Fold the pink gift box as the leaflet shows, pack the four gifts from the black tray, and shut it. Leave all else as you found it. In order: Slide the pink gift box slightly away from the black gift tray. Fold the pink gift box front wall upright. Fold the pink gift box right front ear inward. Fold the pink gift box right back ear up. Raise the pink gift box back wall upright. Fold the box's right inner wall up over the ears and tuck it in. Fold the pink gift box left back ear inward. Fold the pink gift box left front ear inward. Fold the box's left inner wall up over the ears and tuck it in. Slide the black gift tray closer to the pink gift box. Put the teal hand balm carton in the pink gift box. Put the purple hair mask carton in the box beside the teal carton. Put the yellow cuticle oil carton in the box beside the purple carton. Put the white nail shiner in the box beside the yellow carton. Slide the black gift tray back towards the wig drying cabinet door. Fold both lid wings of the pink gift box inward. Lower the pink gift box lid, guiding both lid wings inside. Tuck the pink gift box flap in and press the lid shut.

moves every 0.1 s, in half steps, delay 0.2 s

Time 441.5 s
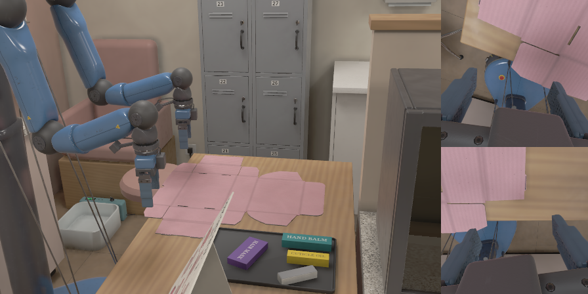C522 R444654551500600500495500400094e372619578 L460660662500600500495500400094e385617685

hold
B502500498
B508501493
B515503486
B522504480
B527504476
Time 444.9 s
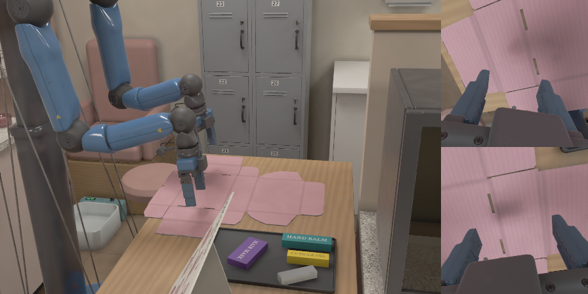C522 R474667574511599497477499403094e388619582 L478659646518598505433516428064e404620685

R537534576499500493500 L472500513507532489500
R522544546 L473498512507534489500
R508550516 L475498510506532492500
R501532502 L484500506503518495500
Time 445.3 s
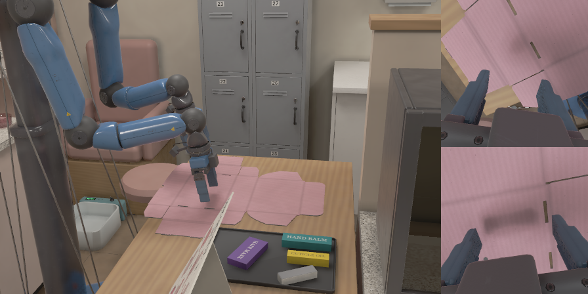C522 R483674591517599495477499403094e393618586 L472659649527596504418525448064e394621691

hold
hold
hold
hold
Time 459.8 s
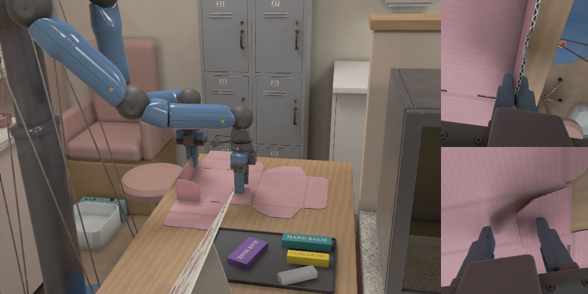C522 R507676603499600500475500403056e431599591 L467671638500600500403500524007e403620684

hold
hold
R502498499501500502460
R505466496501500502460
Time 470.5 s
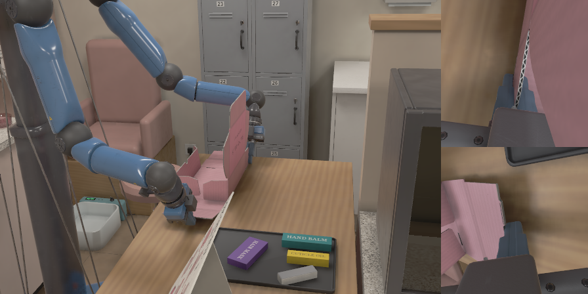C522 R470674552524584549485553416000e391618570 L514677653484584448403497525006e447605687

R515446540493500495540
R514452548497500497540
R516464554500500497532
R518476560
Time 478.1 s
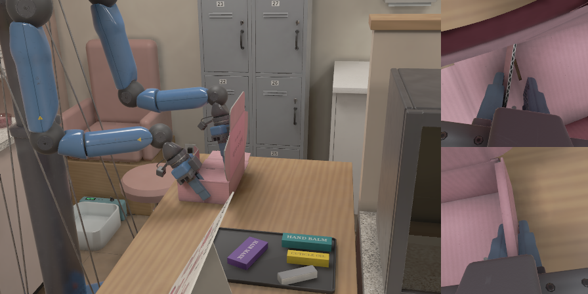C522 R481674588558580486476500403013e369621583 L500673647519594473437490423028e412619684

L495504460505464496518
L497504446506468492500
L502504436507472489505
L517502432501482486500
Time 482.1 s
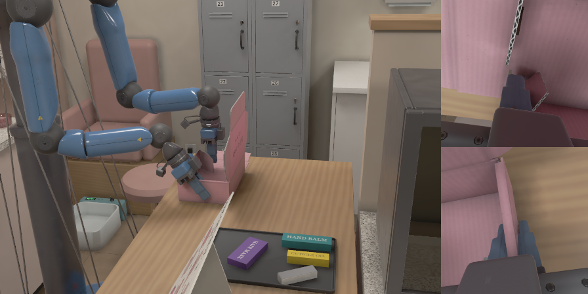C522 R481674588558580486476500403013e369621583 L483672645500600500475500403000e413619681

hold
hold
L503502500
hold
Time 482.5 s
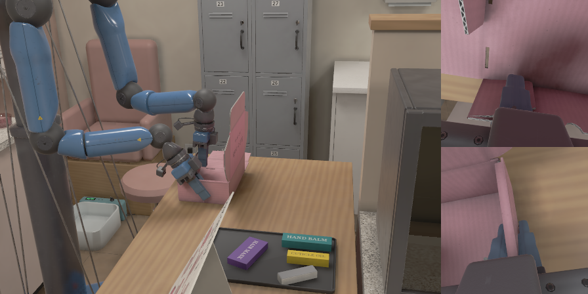C522 R481674588558580486476500403013e369621583 L475672639492600502475500403000e412619679

L504496499
L511470501498500501500
L521444506494500499500
L536442525483498496500
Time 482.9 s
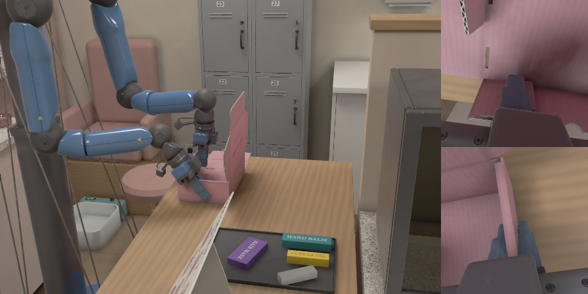C522 R481674588558580486476500403013e369621583 L476672639492600502475500403000e412619679

L547456547474498493500
L549478563472500494500
L548496572475500498500
L544510575476500499500
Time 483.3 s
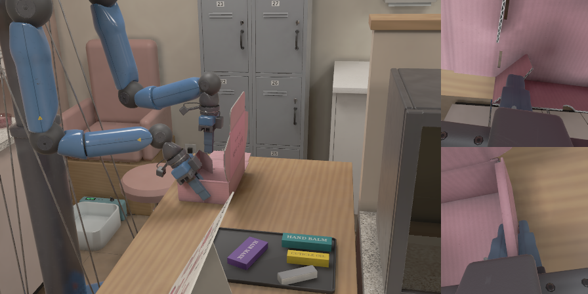C522 R481674588558580486476500403013e369621583 L482660645495599490476489404000e414619682

L542516577477502501500
L542520577477502501500
L540518571479500499500
L524510545487500500500
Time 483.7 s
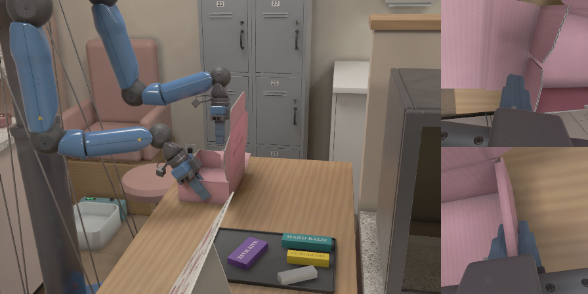C522 R481674588558580486476500403013e369621583 L492661662496595471475470408000e416619687

hold
hold
hold
hold
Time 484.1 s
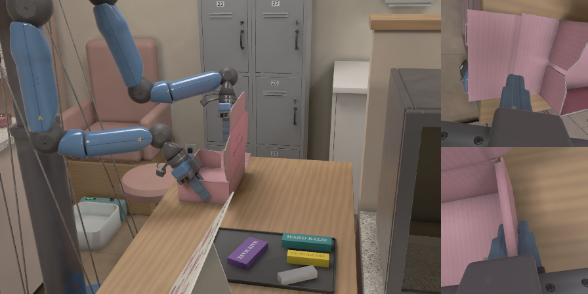C522 R481674588558580486476500403013e369621583 L497663672496592460474460412000e421617690

hold
L504504499
hold
L503502497
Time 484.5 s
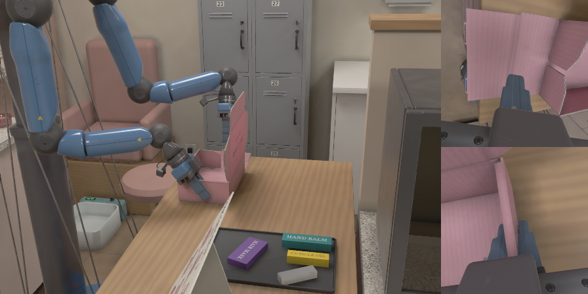C522 R481674588558580486476500403013e369621583 L497663672496592461474461411000e421617690

hold
hold
hold
L520508533490500500500
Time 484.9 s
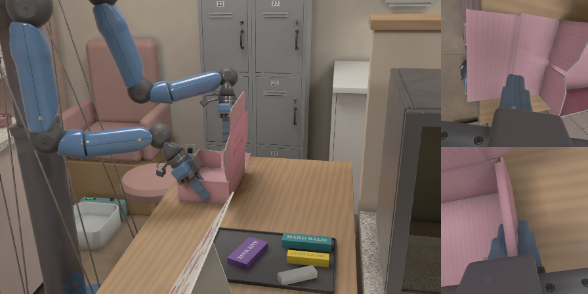C522 R481674588558580486476500403013e369621583 L497663672496592461474461411000e421617690

L537516568480502501500
L543518581476502499500
L540516573479500499500
L526510544487500500500
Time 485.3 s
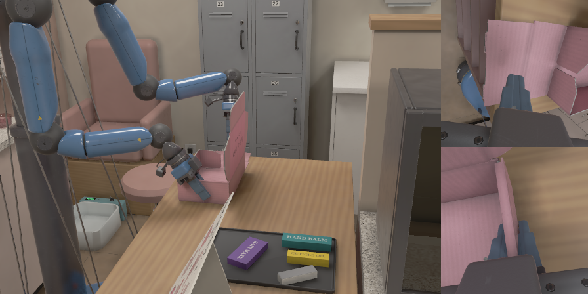C522 R481674588558580486476500403013e369621583 L502665681495588452474452416000e425616693

L510504512
hold
L500500497
hold
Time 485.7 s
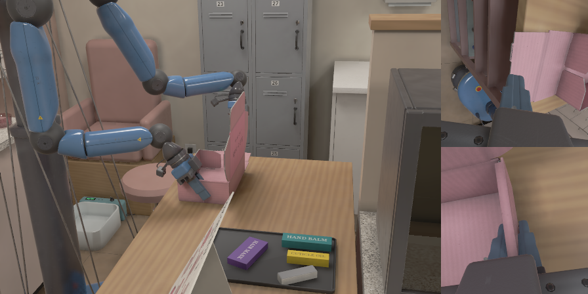C522 R481674588558580486476500403013e369621583 L506667689495583444474445421000e433613699

R499516498503500497500
R500510497507500496500
R500504497510500497500
R502498496510500497500 L500506497
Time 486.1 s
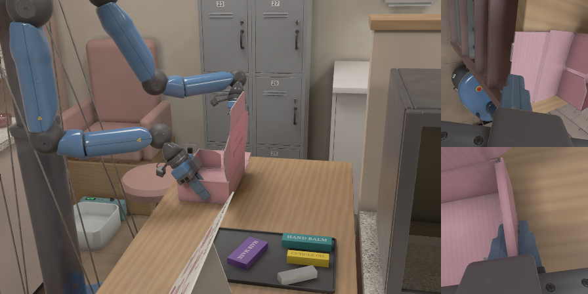C522 R481674588558580487476502403013e369621583 L506667689495583445474446420000e433613699

L497538497
L493566495500498500500
R500498503502500499500 L491548479
L489514465
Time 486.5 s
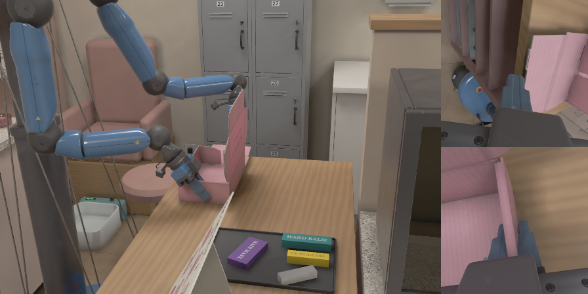C522 R481674587559580491476507403013e367621583 L506673689495583445474446420000e433613699

R498506501497500500500 L491500474
R497512500493500501500 L497494487502500499507
R497516500491500502500 L499474486504500492500
R498522501491500502500 L498452476505498488523
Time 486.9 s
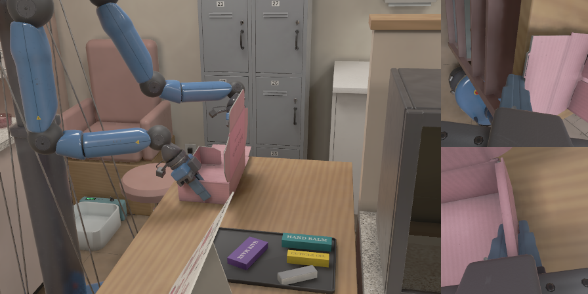C522 R481674588559580490476505403013e367620583 L504676684496584445474446420000e430614697

R497522500494500499500 L496442470507498486500
L495442465507500489540
L493448459503500495540
L490454454500500497540
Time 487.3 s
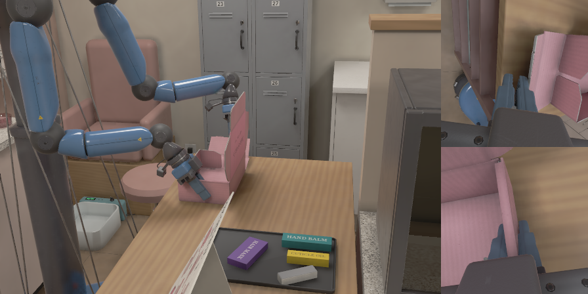C522 R481674588558580485476500403013e369620583 L503666679504586449471453417014e424616694

L490464446
L486476439
L485484435
L487492433497502500500
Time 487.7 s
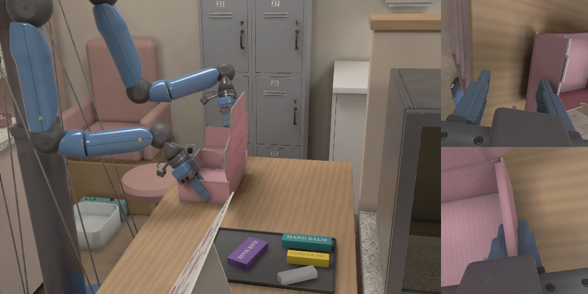C522 R481674588558580485476500403013e369621583 L501656669507587450470454416061e419618691

L488502435496502501500
L489512436494502502500
L490528444491502502500
L492540455491502502471
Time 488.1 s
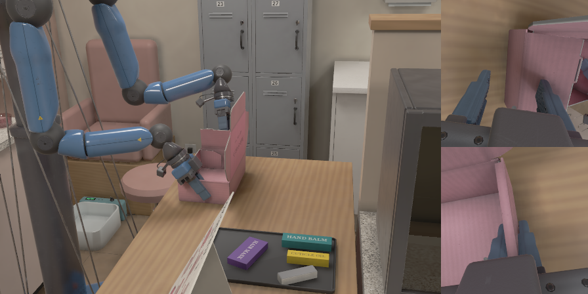C522 R481674588558580485476500403013e369621583 L497655655506585448469452418061e416619688

L493532469
L496516483
L498506491500500500500
hold
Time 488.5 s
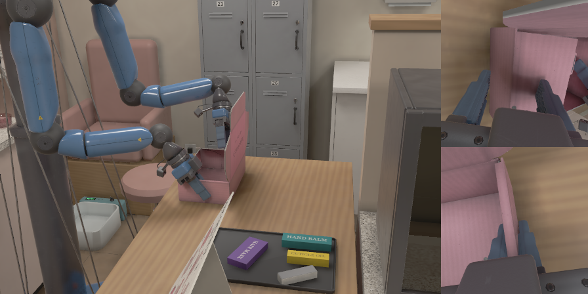C522 R481674588558580485476500403013e369621583 L495661646504583444469448420061e414619687

hold
L505504503500500500496
hold
L506506501504500499500
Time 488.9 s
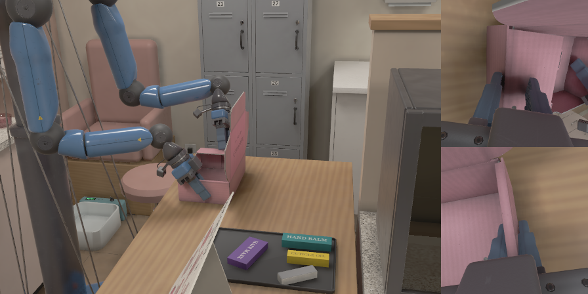C522 R481674588558580486476500403013e369621583 L495661645504583444469448421030e413619687

L504510499512496490500
L506514501520494483510
L506516501525492480500
L506516501526492478500
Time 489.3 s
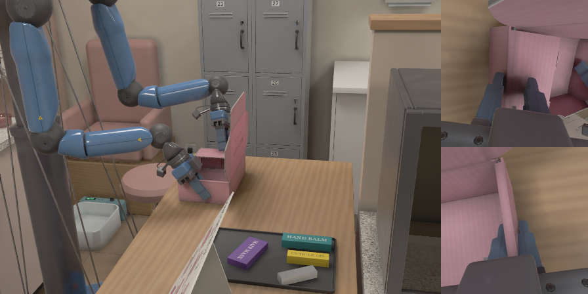C522 R481674588558580485476500403013e369621583 L495662645509585448468453418029e412619687

L506518501523492478500
L504524499521490478500
L506522501521490475500
L506524501520490473500
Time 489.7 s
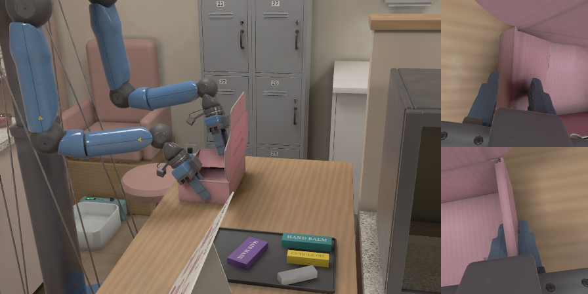C522 R481674588558580485476500403013e369621583 L495664645526590464468473409040e405620687

L506524501517488473500
L506524501517488473500
L504524502517488473500
L507522505515488474500
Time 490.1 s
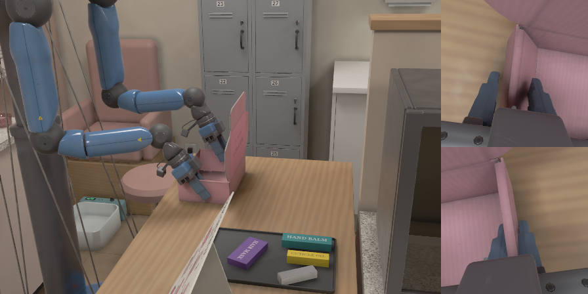C522 R481674588558580486476500403013e369621583 L496669644546586479472491404040e397621689

R496522495 L508512516514494483500
R495522494 L510502528515500493500
R495522491 L512498534515502496500
R494522487 L512498540516502497500
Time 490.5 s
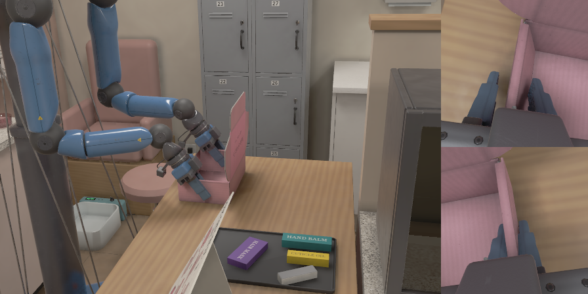C522 R481674588558580486476501403013e369621583 L496672646560580490477505403042e393620691

R492522484 L512500537514500499500
hold
L508504516
hold
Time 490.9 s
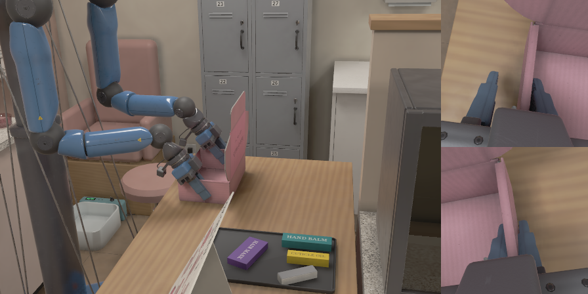C522 R481674588558580486476501403013e369621583 L497671650560580493475510404042e392620692

L507504512
L506514511506498498500
L506524511
L505532512
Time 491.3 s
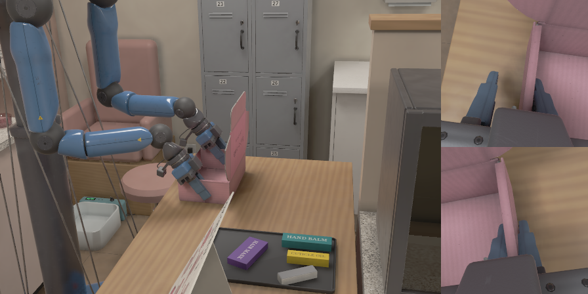C522 R481674588558580486475500403013e369621583 L498671650561579494475511404042e392620692

L505536512
L503538510
L503544510
L503544510
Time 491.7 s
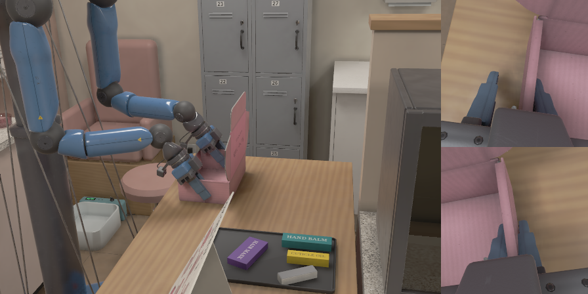C522 R481674588558580485475500403013e369620583 L498674650561579493475511404042e392620691

hold
hold
hold
R494522487500500500519 L506522501501498494500
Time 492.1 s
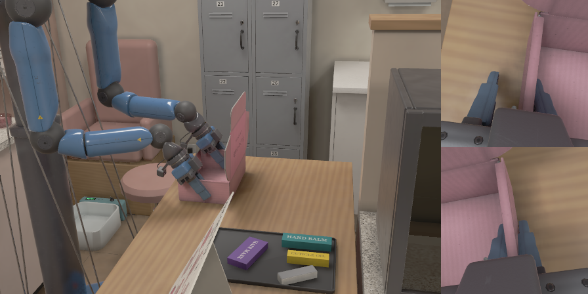C522 R481674588558580485475500403013e370620583 L497675650559580493475510404041e393620691

R493516488500500503500 L502502490496498495500
R491478492501500507500 L498466488496498501500
R490432498503500513514 L494432489495498507500
R496402501505500512500 L488412495493498511500
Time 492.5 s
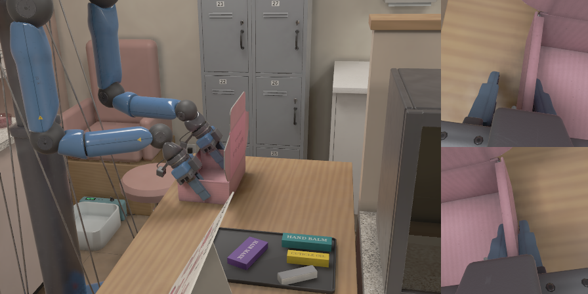C522 R480674587556581485475500403021e369621583 L497674649557582491475507403040e393621691

R492412499506502513500 L484416508493500514500
R492446484507516512500 L487440541496500514500
R496478464510528510500 L493468573500500513500
R498496450512534508500 L494484588503500510500
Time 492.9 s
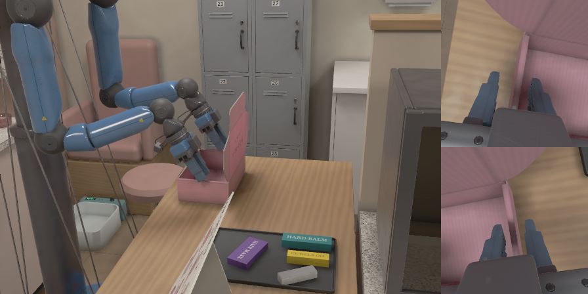C522 R479656586548587488473501404028e372621584 L494656649549586488475500403040e394621690

R497500443511536507500 L494488588502500509500
R494502443511536507500 L494490580502500509500
R493500444511536507500 L493492570504500507500
R496500444511536507500 L496494542
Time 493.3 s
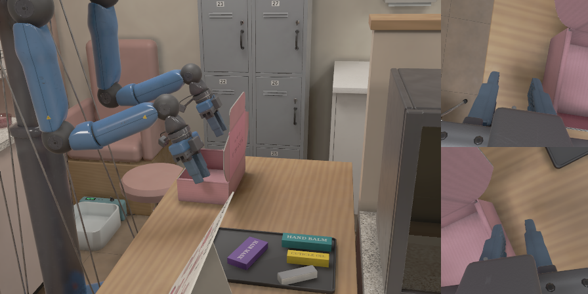C522 R478655576539591484449507414028e377621584 L493652668542590489475499403040e392621690

R497502446510534510500
R500504446510534510500
R501506445511536507500
R502506446511536507500 L500502500
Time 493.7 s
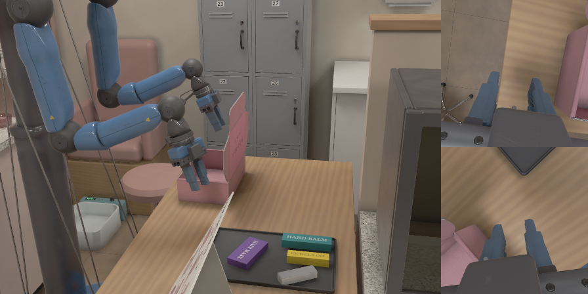C522 R477655563529594483427510432028e382620583 L492651676540591490475500403040e393621689

R502506446511536507500
R504506448511534507500
R505508447511534507500
R508510447511536507500
